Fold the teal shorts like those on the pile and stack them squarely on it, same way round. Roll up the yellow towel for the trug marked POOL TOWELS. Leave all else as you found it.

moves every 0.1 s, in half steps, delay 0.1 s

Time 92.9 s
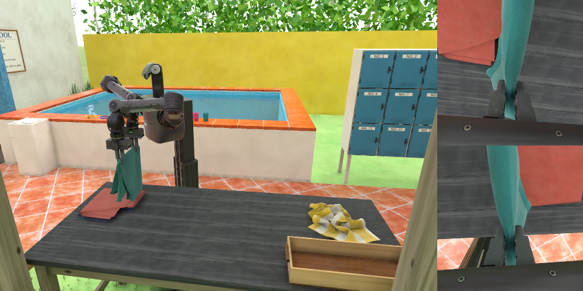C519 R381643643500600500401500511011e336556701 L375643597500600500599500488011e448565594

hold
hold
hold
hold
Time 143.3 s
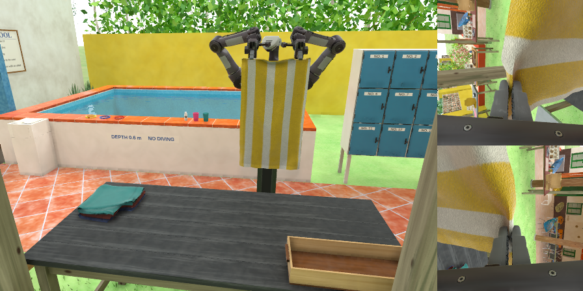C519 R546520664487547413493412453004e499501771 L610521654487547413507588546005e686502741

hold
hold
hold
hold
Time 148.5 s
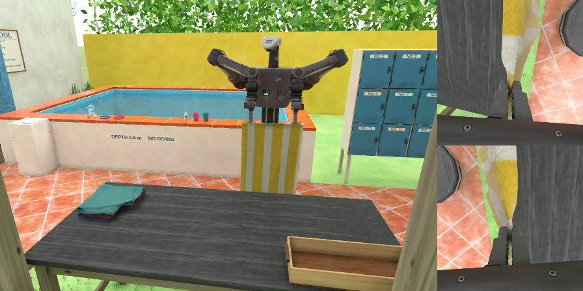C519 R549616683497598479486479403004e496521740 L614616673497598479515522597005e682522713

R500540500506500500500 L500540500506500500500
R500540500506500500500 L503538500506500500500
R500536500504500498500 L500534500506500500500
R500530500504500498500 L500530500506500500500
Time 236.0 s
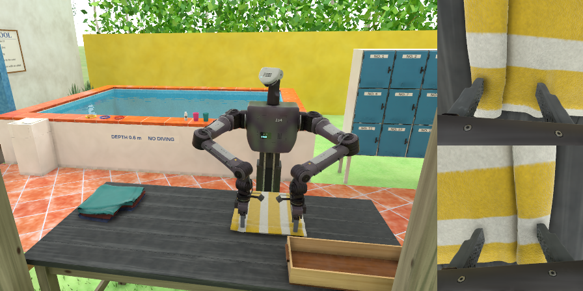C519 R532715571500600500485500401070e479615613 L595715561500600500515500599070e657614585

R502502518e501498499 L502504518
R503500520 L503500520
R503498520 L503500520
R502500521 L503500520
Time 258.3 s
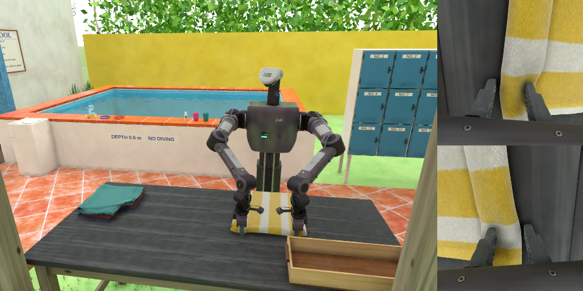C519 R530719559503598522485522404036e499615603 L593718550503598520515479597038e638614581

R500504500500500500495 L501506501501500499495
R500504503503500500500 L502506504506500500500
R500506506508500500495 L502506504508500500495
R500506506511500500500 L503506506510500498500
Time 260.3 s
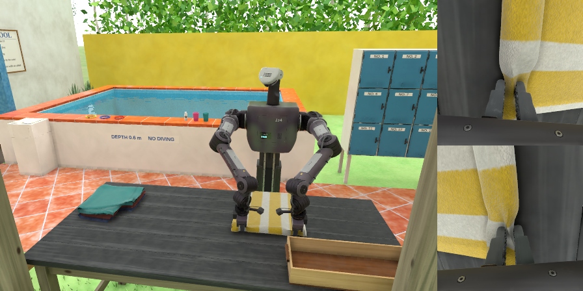C519 R530718561505596529485529406009e503616602 L593718552504596529515471595013e633615581

R499508504
L504504504499500499500
R499500507493500502500 L504498504490500499500
R499490507483500503500 L506490505480500501500
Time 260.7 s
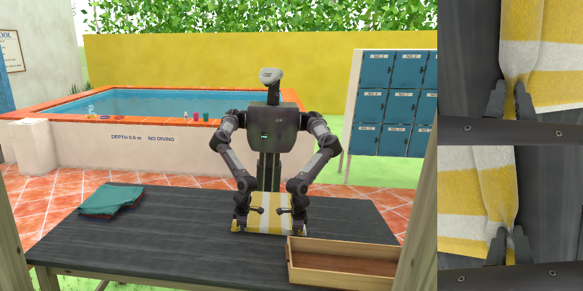C519 R530718561504596528485528405009e503615602 L593718552504596528515472595013e634615581

R500486508475500504500 L504484507475500504500
R500484511470500505500 L503482508473500505505
R500484511470500505500 L502484510472500504500
R502488510469500504500 L500488511469500504500
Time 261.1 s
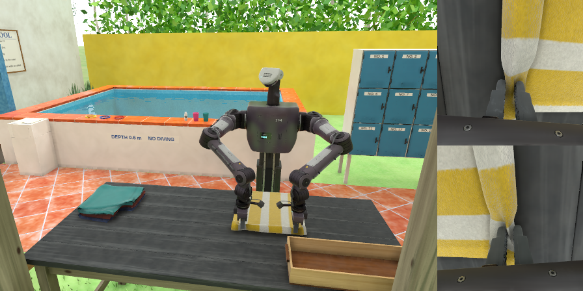C519 R530715562501600509485509402008e490612606 L594715553501600509515491598012e647611582

R502492513469500504500e458488524 L502492513468500505500
R502492516469500504500e467488521 L503492514468500505500e537490510
R503492517468500505500 L503492517468500505500
R503496520468500505497 L502494518468500505505
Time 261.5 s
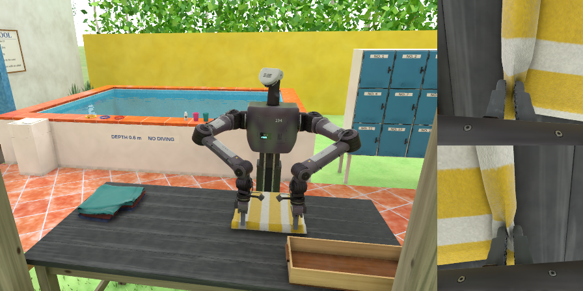C519 R531713564498599486485486402008e480609612 L594713556498599485515515598011e657609584

R502500521468500505500 L503498520468500505500
R502498518466500504500 L503498520468500505500
R503500520466500504500 L503500520468500505500
R502502521468500505500 L502502518468500505500
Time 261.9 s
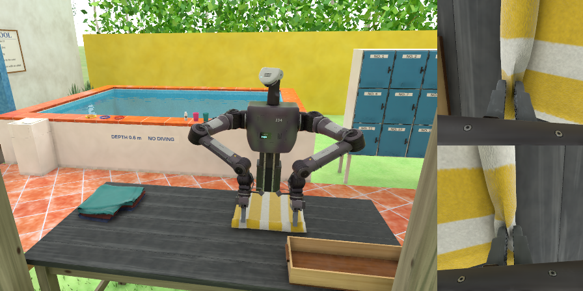C519 R531713569494592462486461409007e474610616 L595713560494592462514539591011e663609587

R502504518468500505500 L503504517468500505500e504512504
R502506518468500505500e503512503 L503504517468500505500
R502506518470500505500e510506495 L502506518469500504500
R505508518472500504500 L502508518472500504500
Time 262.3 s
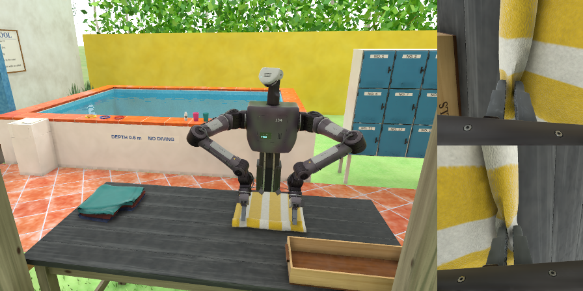C519 R532714573491580441487440421007e472613618 L595714564491580441512560579011e665612588

R503512517473500505500 L502510516475500504500
R502512516476500505500 L505510513475500504500
R500508508484500502500 L503506508
L500502503494500500500
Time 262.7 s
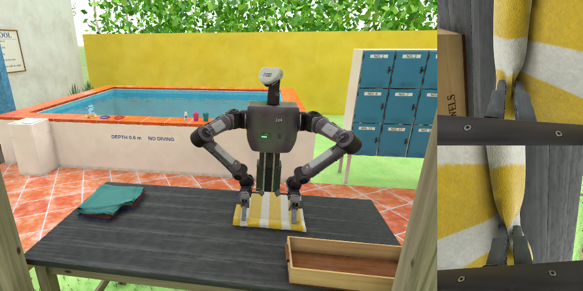C519 R532716576488568427489426433007e478612613 L596716567489568427510574567011e657611585

hold
L501500501
hold
R501502501501498501506 L501500501500500500510
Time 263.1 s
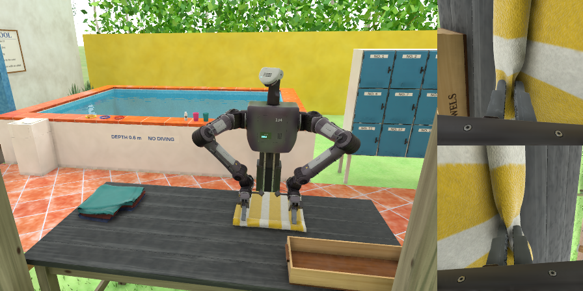C519 R532716576488567426489425434007e481611611 L596716567489567426510574566011e655611584

L500500503500500500506
R502502504501500499513 L500500503500500500513
R500500503
R500498500500500500506 L500496500500500500517
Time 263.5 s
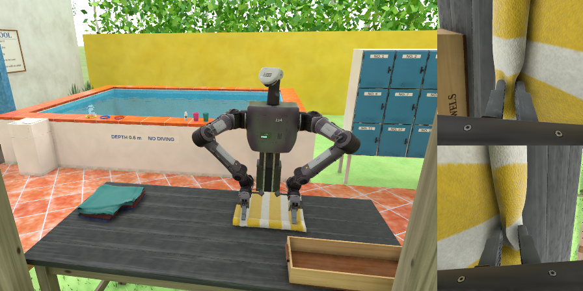C519 R532716576489567426490425434020e481611611 L596716567489567427510574566020e655611584

R501496499 L500494500
R501498499503500500504 L500494497500500500516
R501496499 L500494500
R501492501 L500492503
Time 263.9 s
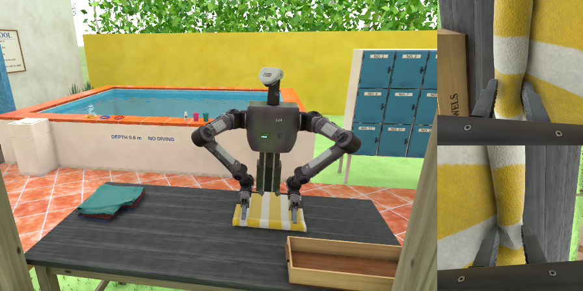C519 R532715576488567426490426434029e480611612 L596715566489567427510574566033e656611584

R503484511 L502482513
R504474523 L502474524
R504472528503500500500 L505472527503500500500
R505474524507500498500 L504476525507500498500
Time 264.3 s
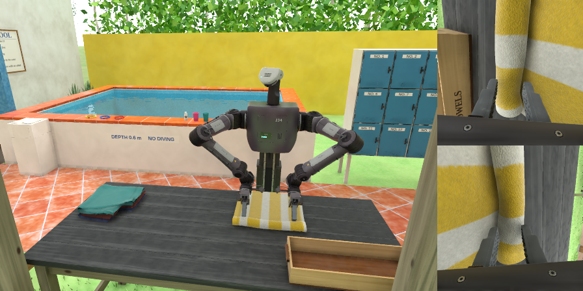C519 R533711579488567427490426433030e477611614 L596711569489567427510574567033e660610585

R508480515511500497500 L498480517510500498500
R503484506514500497506 L497484506514500500505
R499486499520500497500e468548549 L500486497521502498500e552548541
R497486494527498498510e487546532 L501486496527502495509e526550530
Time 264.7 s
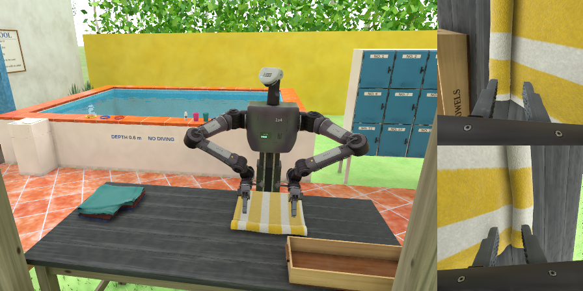C519 R534707581490574434488433426030e467618625 L596707572489574434511567573033e672617592

R496488493532500497500e502530510 L503490494531500493500e500536508
R497492494534500496513 L501492493534498493511
R498496496532500495500 L501496493532498495500
R500498494531502496503 L500498494530500495500
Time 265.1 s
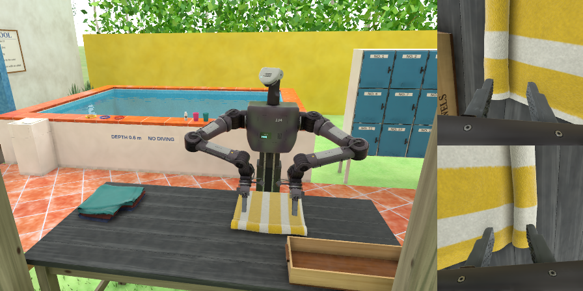C519 R533705580493588454487453413043e466624628 L596705570493588454514547587044e675624595

R500500494531500496500 L500500494530500495500
R501500493530500495500e516482477 L498502493530500495504e475482480
R498502490528500496500e519472471 L497504492530500495500e471472476
R498502490528500496504e523470470 L497502489528500496500e470470477
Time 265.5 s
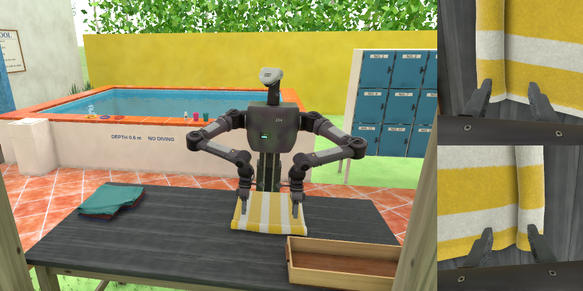C519 R533706578496597476485475404046e469621623 L596706569496597475515525596048e671621592

R498504490528500496500e524472471 L498502487528500496500e471472478
R498504490527500495500e527474471 L500504489527500495503e465474479
R500502489525500496500e530476471 L500504489525500496500e458474477
R500502489524500498500e534478469 L498502487525500496500e460478482
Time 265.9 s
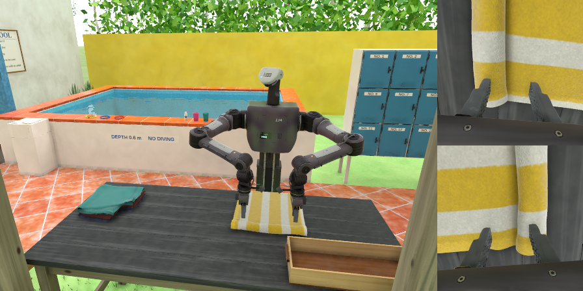C519 R532707575500600497485497401050e474615617 L596707566500600496515504599051e664615587

R498504490523500496500e536478471 L497502486523500496500e454480482
R498504490521500495503e537482472 L498504487520500497500e457484484
R497500494513500498500e525490482 L500502494513500498500e469488490
R500498500
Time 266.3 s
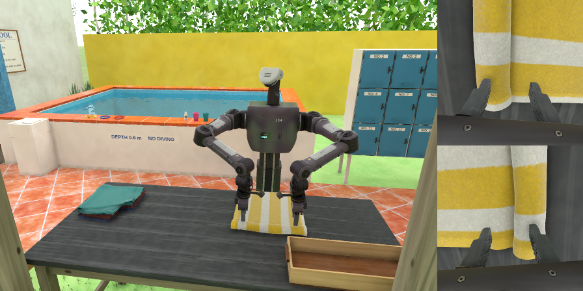C519 R532708572502599513485514402050e481610611 L595708562502599513515487598051e655610584

hold
L500498503
hold
R499500501
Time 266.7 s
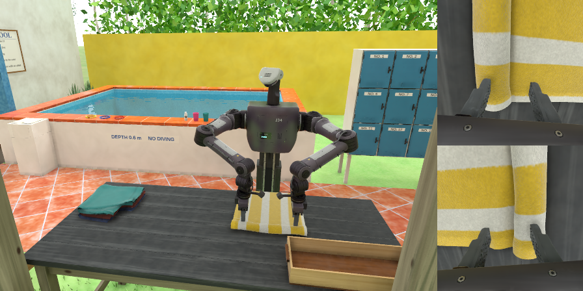C519 R532708572502599514485514402053e482610610 L595708562502599514515486598051e654609583

hold
hold
hold
R502504483504500498495e529494481 L494504486503500500497e473498491
R503510462510500498500e553490470 L488508469508500500495e446490488
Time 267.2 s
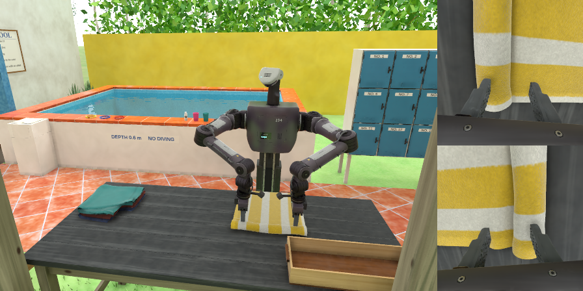C519 R532708572502599514485514402053e482610610 L595708562502599514515486598051e654609583

R506512456510500498500e561500467 L485512464510500498500
R505512466507500498500 L486514471507500498500
R506512479506500500496 L488514483506500500497
R507512487504500501500 L488512492504500498500
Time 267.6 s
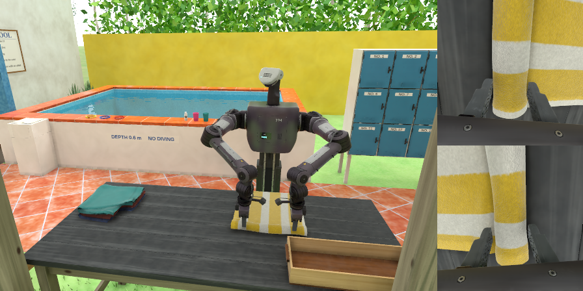C519 R533711564504598521485521403048e493609605 L592711555503598520515479597046e643609581

R511514494 L489512498
R510516498 L490514502
R506518503 L496518504
R500518503 L500520503
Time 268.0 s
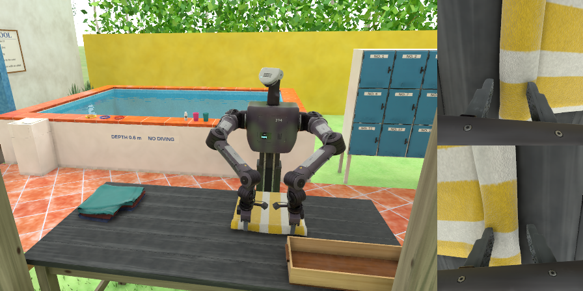C519 R535714561503597523485523404044e499612602 L589714554503597522515477596044e637612581

R500520503 L500520503
R500520503 L500520503
R500512503 L500514503
hold
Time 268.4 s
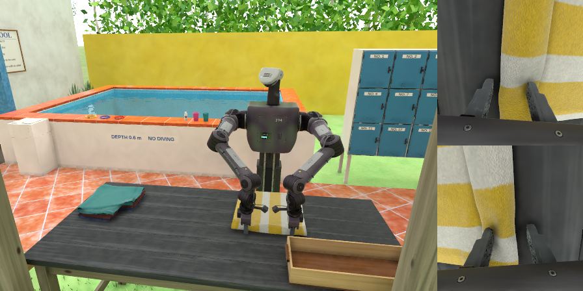C519 R535718561503597523485523404044e500615602 L589718554504597522515477596044e636614581

R499504504500500500500
R499504504500500500495 L501504501500500500495
hold
hold
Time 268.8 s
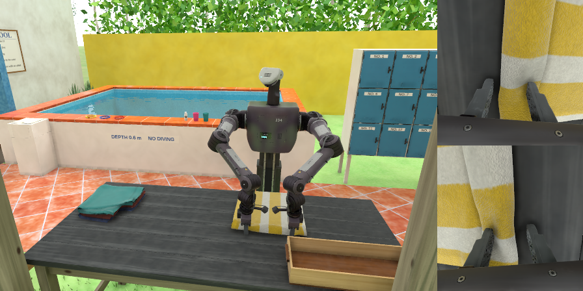C519 R535719561503597523485524404044e501615602 L589719554504597523514477596044e635615581

hold
R499504501
hold
R499504501500500500495 L501504501499502501495
